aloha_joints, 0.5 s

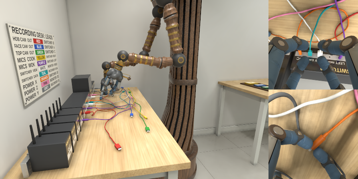R joints -14 16 -20 71 5 -86 48, 580 30 5, 0 0 -100, 96 -26 0, 9, tips 0 -15 161, 137 0 164, -1 14 160, -133 1 169. L joints -3 -19 14 121 9 -77 -39, 499 327 129, 42 0 -91, -79 50 -37, 33, tips 0 26 179, 26 0 179, 0 -26 178, -26 0 179. Torso joints 599. Base. Camera 222 1488 436, 7 -97 -25, -100 -6 -3
[-0.046, -0.337, 0.239, 2.107, 0.149, -1.346, -0.686, 0.17, 0.000, 0.026, 0.179, 0.026, 0.000, 0.179, 0.000, -0.026, 0.178, -0.026, 0.000, 0.179, -0.247, 0.276, -0.344, 1.244, 0.087, -1.502, 0.840, 0.05, 0.000, -0.015, 0.161, 0.137, 0.000, 0.164, -0.001, 0.014, 0.160, -0.133, 0.001, 0.169, 0.599, 0.000, 0.000, 0.000]

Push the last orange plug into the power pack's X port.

[-0.046, -0.337, 0.239, 2.108, 0.149, -1.346, -0.686, 0.17, 0.000, 0.026, 0.179, 0.026, 0.000, 0.179, 0.000, -0.026, 0.178, -0.026, 0.000, 0.179, -0.241, 0.266, -0.340, 1.329, 0.084, -1.581, 0.838, 0.02, 0.000, -0.012, 0.160, 0.122, 0.000, 0.175, 0.000, 0.012, 0.159, -0.130, 0.000, 0.170, 0.599, 0.000, 0.000, 0.000]
